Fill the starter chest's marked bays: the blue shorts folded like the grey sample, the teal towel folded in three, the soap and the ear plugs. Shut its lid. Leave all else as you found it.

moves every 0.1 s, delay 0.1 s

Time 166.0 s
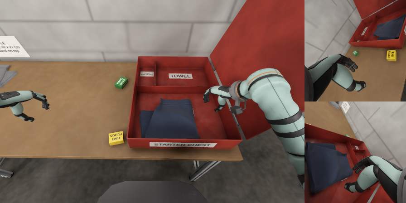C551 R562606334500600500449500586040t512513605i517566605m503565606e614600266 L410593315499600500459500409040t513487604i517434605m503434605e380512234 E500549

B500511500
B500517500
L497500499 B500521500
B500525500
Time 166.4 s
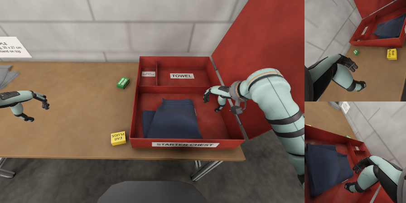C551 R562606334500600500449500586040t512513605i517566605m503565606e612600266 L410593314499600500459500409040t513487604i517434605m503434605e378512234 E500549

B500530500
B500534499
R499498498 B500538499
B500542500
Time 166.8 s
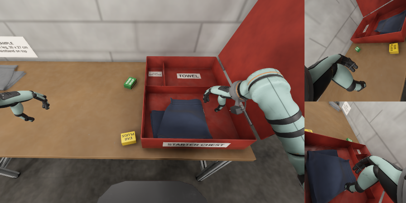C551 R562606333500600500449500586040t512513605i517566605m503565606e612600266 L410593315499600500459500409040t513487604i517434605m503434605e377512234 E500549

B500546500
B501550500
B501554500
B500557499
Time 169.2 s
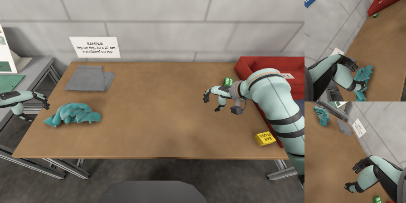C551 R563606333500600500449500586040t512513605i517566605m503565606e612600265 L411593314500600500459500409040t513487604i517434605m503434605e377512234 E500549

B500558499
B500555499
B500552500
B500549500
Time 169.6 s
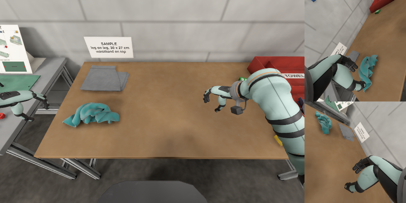C551 R563606333500600500449500586040t512513605i517566605m503565606e612600266 L411593315500600500459500409040t513487604i517434605m503434605e378512234 E500549

B500545500
B500541499
B501537499
B501532500
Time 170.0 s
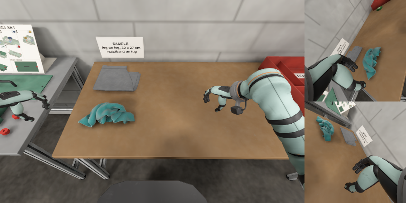C551 R563606333500600500449500586040t512513605i517566605m503565606e615600266 L411593315500600500459500409040t513487604i517434605m503434605e381512234 E500549

B500528500
B500524500
B500519500
L502498498 B500514500
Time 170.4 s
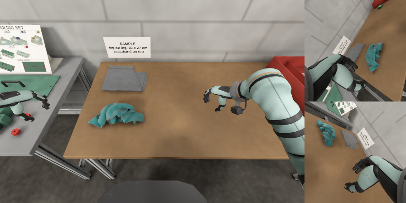C551 R563606333500600500449500586040t512513605i517566605m503565606e615600265 L411593314500600500459500409040t513487604i517434605m503434605e381512234 E500549

B500510500
B500505500
hold
hold
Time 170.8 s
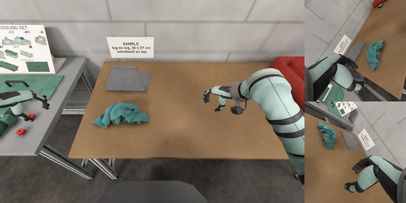C551 R563606333500600500449500586040t512513605i517566605m503565606e615600266 L411593314500600500459500409040t513487604i517434605m503434605e381512234 E500549

R493500501500499500500t500501500i500498500m500499500 L504502503500502500500
R482501504500498500500t500505499m500498499 L504507508500504500500
R472503507500497500500t500501500m500499500 L504513512500507500500
R466505509500496500500e479507518 L505517515500509500500
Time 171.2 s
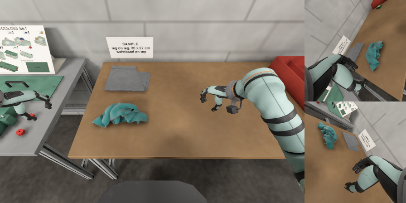C551 R557607335500600500447500585036t513516604i517564605m503564605e610601271 L411596317500600500455500411040t513487604i517434605m503434605e376519238 E500549

R463507509500495500500e474509518 L507519518500510500500
R463509509501495500500e473509517 L509520518501510500500
R465511509501495501500e473509514 L510520517501510500500
R466512508500495501500e473508512 L510520516500510500500
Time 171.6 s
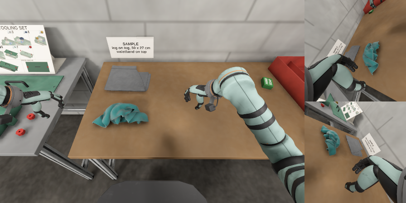C551 R541611339501600500441501581037t512514604i517564605m503564606e599604278 L415605325500600500441500419040t513487604i518434605m503434605e372537246 E500549

R467513508500495501500 L509521515500511501500
R469515508501495501500 L509522514501511501500
R470517508501495501500 L509522514501510500500
R472518508501495500500 L508523513501510500500
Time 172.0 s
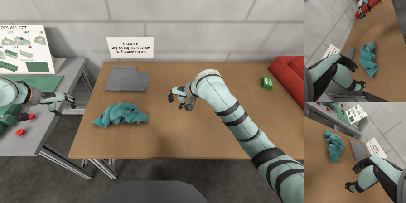C551 R526618343500600500435500576037t512514604i517564605m503564606e588607282 L419615332500600500429500430040t513487604i517434605m503434605e372553255 E500549

R474518507501495500500 L508523512501511500500
R475519506500495501500 L509523511500511500500
R477521506500495501500 L508523510500510501500
R479521507501495501500 L508524509501510501500
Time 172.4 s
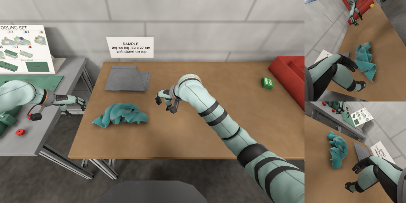C551 R514627347500600499429501571037t512514604i517564605m503564606e580608284 L422627338500600499418500443040t513487604i517434605m503434605e377566262 E500549

R480522506501495501500 L508524509501511500500
R481522506501496501500 L508524508500510500500
R483523505501496500500 L507525507500506501500
R485523505500496500500e488498505 L507525506
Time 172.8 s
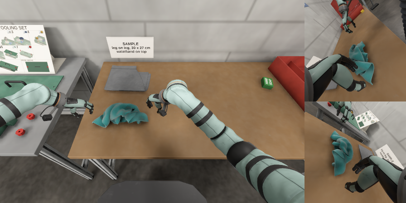C551 R505637350500600500424500566037t512514604i517564605m503564606e573608285 L425639342500600499410500456040t513487604i517434605m503434605e383576268 E500549

R486526505500498501500e492495507 L506526505
R488528504e494494507 L506526504
R491527503e494494506 L506523503
R494525502e493497504 L505520502
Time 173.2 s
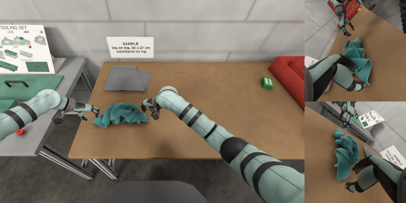C551 R498650352500600499423501563037t512514604i517564605m503564606e569606288 L427651345500600499410500457040t513487604i518434605m503434605e388584271 E500549

R496518502e492500501 L503514501
R498512501 L502509500
R500506499 L502504500
hold
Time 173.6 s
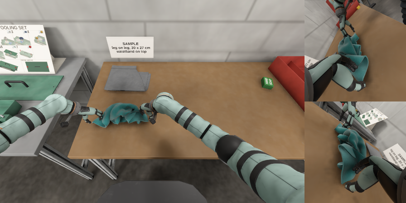C551 R496657353500600500423500563037t512514604i517564605m503564606e567606288 L428657346500600500410500457040t513487604i517434605m503434605e391587272 E500549

hold
R501498499
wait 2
R500498500
L500498500
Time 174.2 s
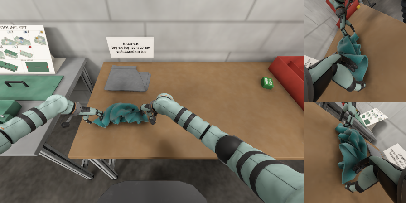C551 R496658353500600500423500563037t512514604i517564605m503564606e567606288 L428657346500600500410499456040t513487604i518434605m503434605e390587272 E500549

hold
hold
hold
R501500499 L501499499
R502502499 L501501499
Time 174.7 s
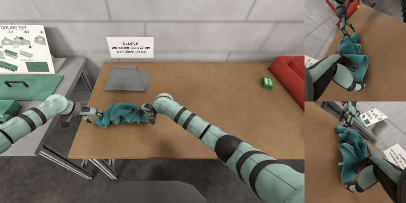C551 R496658353500600500423500563037t512514604i517564605m503564606e566606288 L428657346500600500410499456040t513487604i517434605m503434605e391587272 E500549

R502503498 L501503499
R502504498 L501504499
R501505499 L501505499
R501506499 L501506499
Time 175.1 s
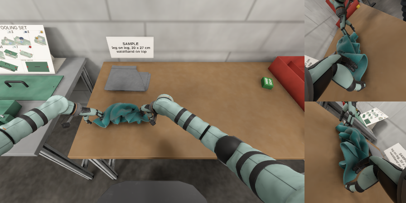C551 R496660353500600500423500563037t512514604i517564605m503564606e566606288 L428660346500600500410500456040t513487604i517434605m503434605e392589273 E500549

R502505498 L501505499
R502504498 L501504499
R502504498 L501503500
L501502500
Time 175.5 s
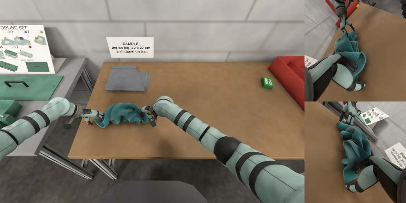C551 R496662353499600500423500563037t512514604i517564605m503564605e566607287 L428662346500600500410500456040t513487604i518434605m503434605e393590273 E500549

R501503499 L500501499500500500500
Ri501499501m500499500 L500501499
hold
hold
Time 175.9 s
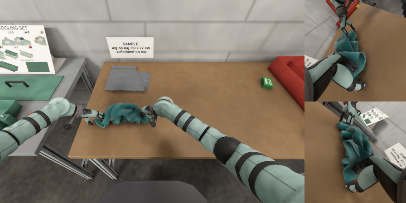C551 R496662353499600501423499563037t512514604i518564606m503564605e566607288 L428662347500600501410501456040t513487604i517434605m503435605e393590274 E500549

Li500500501m501500501
Rt500505500i500494500m500495500 Lt500495500i500505500m500504500
R501503499 L501501500i500505500
R500503500t500505500i500494500m500495500 L502501500t500495500i500505500m500504501
Rt500504500i500493500m500495500 Lt500496500i500505500m500504501
R501503500t500504500i500494500m500495500 L501500499t500496500i500505500
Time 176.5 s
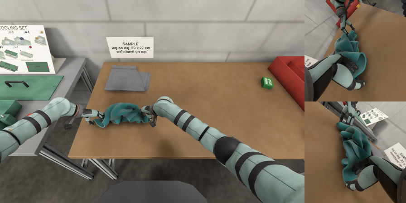C551 R496662354499600500423499563028t512519605i518559606m503559605e565606288 L429662347500600501410501456031t513482604i517439605m503438605e393591274 E500549

R501503500t500504500i500493500m500495500 L501500499t500496500i500505500m500504501
R500503500t500505500i500493499m500495500 L502501500t500496500i500505500m500504501
Rt500505500i500493499m500495500 L502501500t500496500i500505500m500504500
R501503499t500505500i500493500m500495500 Lt499496500i500506500m500504500
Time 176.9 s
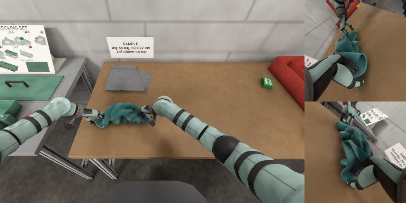C551 R495662354499600500423499563017t513524605i518553606m503553605e564606289 L429662347500600500410501456021t513478604i518444605m504443605e394591274 E500549

R501503500t500505500i500495500m500496500 L501501499t499496500i500506500m500504501
R501503500t500505500i500495500m500496500 L502500500t500496500i500506500
R501503500t500505500i500493500m500496501 L502500500t500496500i500506500m500503501
R501503500t500506500i500499500m500496501 Lt500496500i500507499m500504500
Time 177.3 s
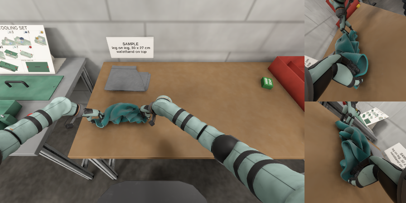C551 R495662355499600500423499563007t513528605i518548606m503549605e564606289 L430662348500600500410500456012t513474604i518450606m504448605e394591274 E500549

R501503500t500506499m500495500 L502501500t500496500i500507499m500504500
R501503499t500508499m500494499 Lt500495500i500507499m500504501
R501503499t500504499i500500499m500497499 Lt500495500m500503501
Rt501517493i499490496m501495497 Lt500494500i500506499m500504501
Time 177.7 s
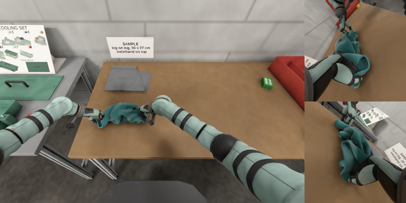C551 R494662355499600500423499563003t513530606i518546605m503545606e563605289 L430662348500600500410500456003t513471605i518456606m504453605e394591275 E500549

Rt503532484i498480491m501489494 Lt500498499m500505500
Rt506541474i498474486m501485492 Lt500490497i499507498m500502499
Rm501486492 Lt502474489i498516492m500506496
Lt505461479i496525486m501510494
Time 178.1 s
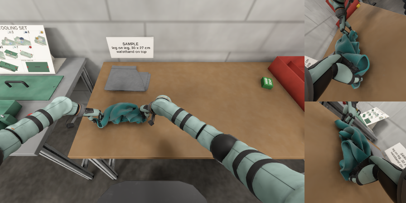C551 R494662355499600500423499563000t514533605i517539604m504544605e563605289 L430662348500600500410500456002t513471606i518458605m503456605e394591275 E500549

Rm501486492 Lt506457473i496528482m501512493
Lt506459474i497528483
Rt507536476 L501500499
R503498499 L501497499
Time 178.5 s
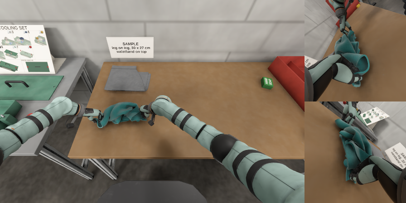C551 R494663355500600500423500563000t512537604i517537603m503543604e563605289 L430662348500600500410500456000t513469605i518458605m503457604e394591275 E500549

R504493498 L502493498t506459474
R506488497 L503487498
R508483496 L504483498i496528482
R508480495 L506480497
